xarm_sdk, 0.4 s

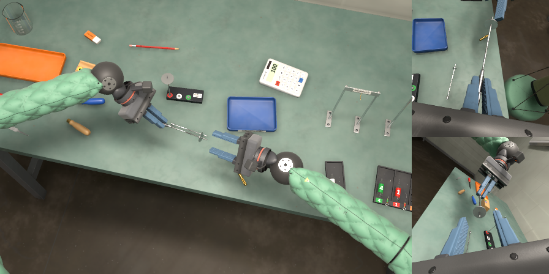R 634 -180 201, 34 93 -15, 62 -10 77, 44. L 693 -19 182, -24 -67 -71, -94 34 0, 7. Camera 105 -196 1497, 39 3 -92, 8 -100 0
right.set_servo_cartesian([633.8, -180.0, 201.4, 101.2, -37.9, 152.9])
right.set_gripper_position(337)
left.set_servo_cartesian([693.4, -18.8, 181.6, 179.9, -45.1, -109.8])
left.set_gripper_position(56)

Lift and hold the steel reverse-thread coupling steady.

right.set_servo_cartesian([635.2, -176.0, 200.5, 101.0, -37.7, 153.0])
left.set_servo_cartesian([693.0, -19.3, 183.3, 179.8, -45.2, -109.8])
left.set_gripper_position(0)
